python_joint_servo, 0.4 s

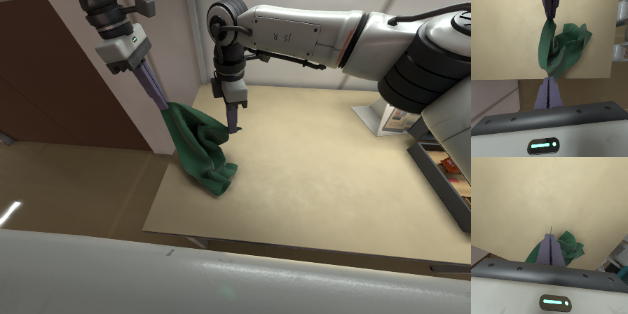R joints 99 -2 -95 63 -79 89 -45, 499 53 920, 0 -1 -100, -94 -35 0, 3. L joints 118 48 -111 87 117 -86 -46, 503 250 992, 0 -17 -98, -99 -13 2, 2. Torso joints 309. Base. Head 6 54. Camera 142 7 1268, 58 6 -81, 10 -100 0
right.servo_j([1.729, -0.040, -1.665, 1.107, -1.387, 1.560, -0.786])
right.gripper.move(0.003)
left.servo_j([2.063, 0.831, -1.937, 1.520, 2.034, -1.493, -0.804])
left.gripper.move(0.002)
torso.move(0.309)
base.move(0.000, 0.000, 0.000)
head.move(0.100, 0.950)

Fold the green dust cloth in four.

right.servo_j([1.798, 0.041, -1.620, 1.144, -1.345, 1.637, -0.861])
right.gripper.move(0.001)
left.servo_j([2.120, 0.735, -1.931, 1.474, 2.077, -1.550, -0.777])
left.gripper.move(0.000)
